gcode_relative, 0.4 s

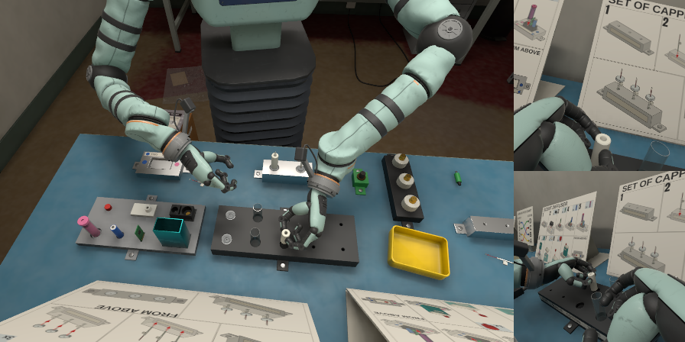R 450 -99 108, -8 83 -56, 100 10 0, 18, tips 13 18 91, 14 61 91, 5 37 63. L 582 -18 63, 18 -81 -55, -98 -22 0, 6, tips 14 -25 90, 15 -51 92, 5 -37 61. Camera 818 -95 618, -59 7 -81, 12 99 -1

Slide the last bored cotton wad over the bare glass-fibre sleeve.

T2 G91 G1 X-61.9 Y23.9 Z39.4 A0.1 B0.0 C1.9 S3.0
T2 M100 (thumb) 0.4 -1.3 0.6
T2 M100 (index) 0.0 0.9 -0.6
T2 M100 (middle) 0.0 0.0 -1.3
